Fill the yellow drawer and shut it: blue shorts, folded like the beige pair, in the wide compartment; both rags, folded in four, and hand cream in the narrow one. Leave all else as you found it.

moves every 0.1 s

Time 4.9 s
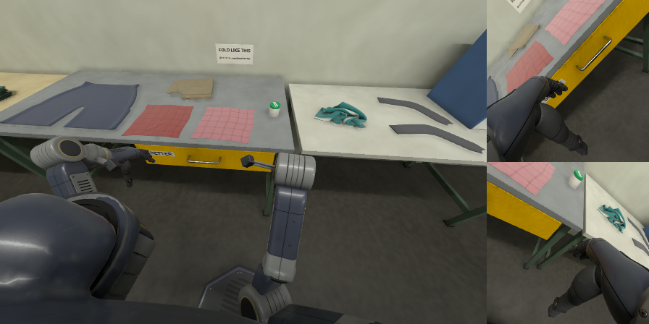C549 R534613325500600500532500595096t515488623i521606624m504606625r487607622l472604602e516617247 L409620342500600500468500405096t515512623i521394624m504394625r487393622l472396602e418621267 E518550

R501499499 L501499499
R501497499 L501497499
R500492499e500493500 L500492499e500493500
R500486499e501485499 L500485499e501485499
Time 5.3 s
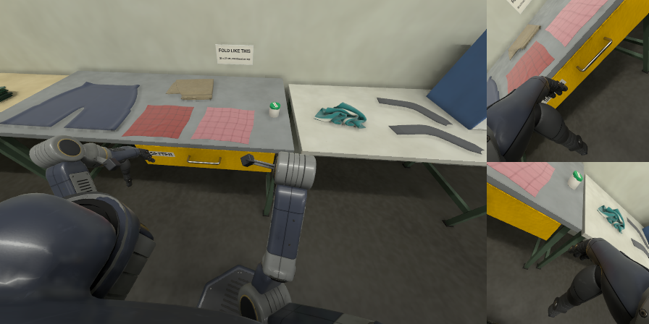C549 R534613325500600500532500595096t515488623i521606624m504606625r487607622l472604602e516616247 L409620342500600500468500405096t515512623i521394624m504394625r487393622l472396602e418621267 E518550

R501479498e500479499 L500478498e500479500
R501474498e498477502 L501474498e498477501
R500473499e498476504 L501473499e497477502
R500477499e499478502 L501476499e498478501
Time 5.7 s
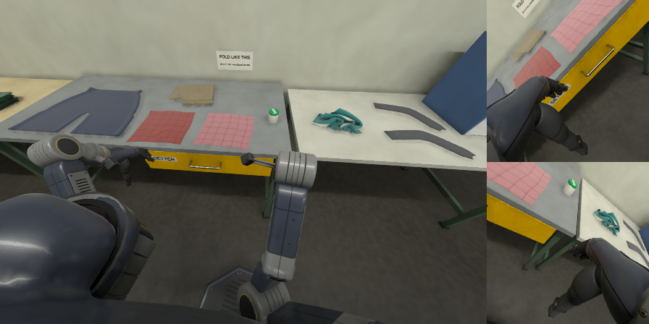C549 R534611325500600500532500595096t515488623i521606624m504606625r487607622l472604602e515616248 L409619342500600500468500405096t515512623i521394624m504394625r487393622l472396602e417621268 E518550

R501480499e500479500 L500479499e500479500
R501480499e500480499 L500479499e501479500
R501478499e500479500 L501478499e500479500
R501478498e500479500 L501478499e500479500
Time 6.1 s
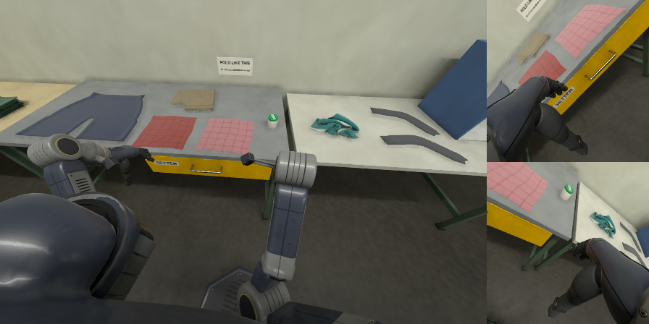C549 R534611325500600500532500595096t515488623i521606624m504606625r487607622l472604602e515617248 L409619342500600500468500405096t515512623i521394624m504394625r487393622l472396602e417622268 E518550

R501479498e500479500 L501479499e500479500
R500479499e500479500 L501478499e500479500
R500480499e500479499 L500479498e501479500
R501483499e502481497 L500483498e503481498
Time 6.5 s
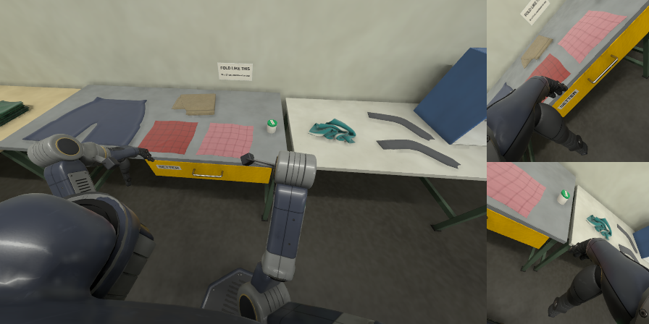C549 R534612325500600500532500595096t515488623i521606624m504606625r487607622l472604602e515616248 L409619342500600500468500405096t515512623i521394624m504394625r487393622l472396602e417621267 E518550

R501490498e503488497 L501490499e504488498
L501496499e502495499
hold
hold
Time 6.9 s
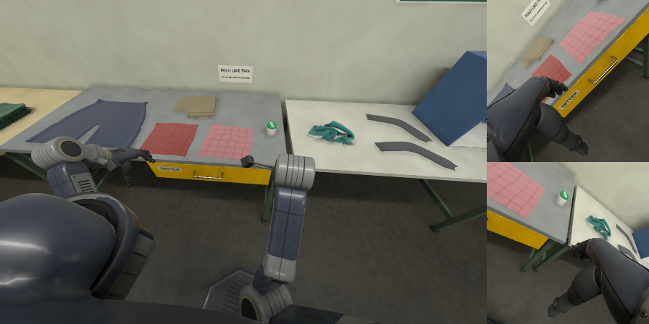C549 R534614325500600500532500595096t515488623i521606624m504606625r487607622l472604602e516617247 L409621342500600500468500405096t515512623i521394624m504394625r487393622l472396602e418622267 E518550

hold
R501499499
B501501500
B503505501
B506511503
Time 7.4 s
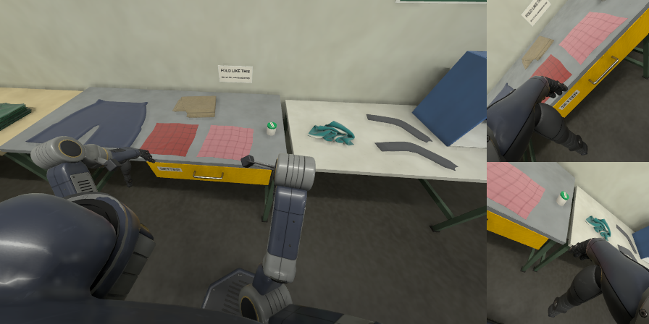C549 R534613325500600500532500595096t515488623i521606624m504606625r487607622l472604602e515617247 L409620342500600500468500405096t515512623i521394624m504394625r487393622l472396602e418622267 E518550

B509518504
B512524505
B515529507
B518534508
